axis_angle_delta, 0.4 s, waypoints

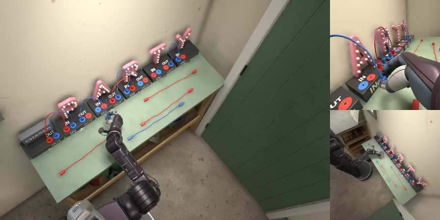R 516 -300 939, 80 10 -59, 21 -97 12, 7, tips 13 27 104, 20 45 105, 5 49 105, -8 35 47, -18 35 43. Base. Camera -17 -51 2285, 26 -34 -90, -62 -78 11

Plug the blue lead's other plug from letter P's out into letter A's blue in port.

position: 5.1 1.5 -0.3; rotation: 0.05 -0.86 -0.51 16.0; gripper: 0.0; thumb: 0.1 1.3 -0.4; index: -0.2 -0.6 -0.2; middle: 0.0 -0.5 -0.2; ring: 0.0 0.0 0.0; little: 0.0 -0.1 0.1
base: 0.0 0.0 0.0
